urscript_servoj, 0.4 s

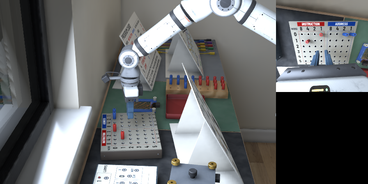R joints 8 54 76 1 50 -15, 709 -84 114, 1 1 -100, 12 -99 -1, 18. Torso joints 512. Base. Camera 703 1344 880, -1 -90 -43, -100 2 0
servoj([0.1323, 0.9378, 1.3304, 0.0105, 0.8655, -0.2641])
rq_move(214)
set_torso([0.512])
set_base([0.000, 0.000, 0.0000])

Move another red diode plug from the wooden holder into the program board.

servoj([0.2911, 0.8784, 1.4497, 0.0065, 0.8037, -0.5634])
